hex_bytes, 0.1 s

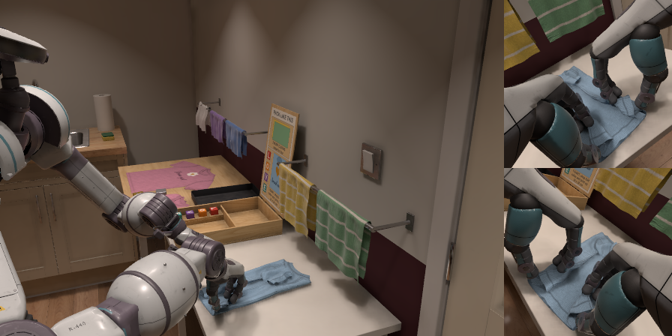R -89 703 995, -11 98 14, 63 -3 77, 32, tips 21 32 153, 30 84 155, 6 84 155. L -142 703 1081, 7 99 -15, -98 4 -17, 32, tips 21 -31 154, 30 -84 155, 6 -84 155. Base. Camera 1543, 0 31 95, 100 1 0

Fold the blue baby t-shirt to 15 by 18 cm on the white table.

8137FC803800800800BB180080080080080080080080080080A7F8809800800800B9F800800800800800800800800800800800800
